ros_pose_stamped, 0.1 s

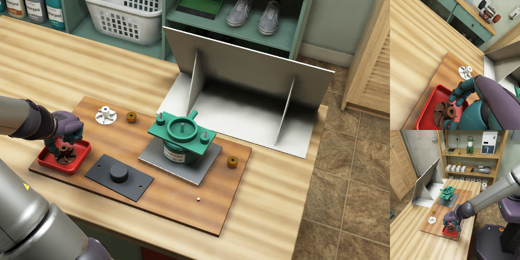R 466 216 936, 0 0 -100, 98 -22 0, 32, tips 15 23 125, 25 69 126, 6 70 125, -10 41 58, -21 40 52. Base. Camera -229 -196 1836, 67 9 -73, 20 -98 6
pose: {position: {x: 0.4658, y: 0.2160, z: 0.9362}, orientation: {x: 0.780, y: 0.626, z: 0.001, w: 0.001}}
gripper: {position: 0.0319}
thumb: {thumb_x: 0.0145, thumb_y: 0.0227, thumb_z: 0.1248}
index: {index_x: 0.0249, index_y: 0.0692, index_z: 0.1256}
middle: {middle_x: 0.0056, middle_y: 0.0700, middle_z: 0.1251}
ring: {ring_x: -0.0095, ring_y: 0.0411, ring_z: 0.0578}
little: {little_x: -0.0215, little_y: 0.0396, little_z: 0.0524}
base: {forward: 0.0000, left: 0.0000, turn_left: 0.000}

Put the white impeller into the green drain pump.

pose: {position: {x: 0.4865, y: 0.2080, z: 0.9646}, orientation: {x: 0.779, y: 0.627, z: -0.003, w: 0.001}}
gripper: {position: 0.0355}
thumb: {thumb_x: 0.0145, thumb_y: 0.0207, thumb_z: 0.1248}
index: {index_x: 0.0239, index_y: 0.0722, index_z: 0.1256}
middle: {middle_x: 0.0066, middle_y: 0.0720, middle_z: 0.1251}
ring: {ring_x: -0.0095, ring_y: 0.0401, ring_z: 0.0618}
little: {little_x: -0.0215, little_y: 0.0386, little_z: 0.0564}
base: {forward: -0.0001, left: 0.0000, turn_left: 0.000}
